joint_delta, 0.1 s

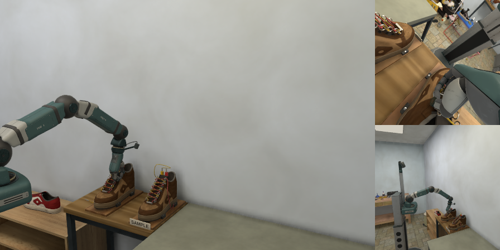R joints -5 65 62 68 171, 667 48 130, 37 13 -92, -90 -21 -39, 0, tips 17 38 106, 19 51 108, 6 44 68. Torso joints 750. Camera -510 -1370 876, 74 62 -25, 64 -77 0

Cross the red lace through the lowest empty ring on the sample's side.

R518491506495490500t500504498i501497498m500500498
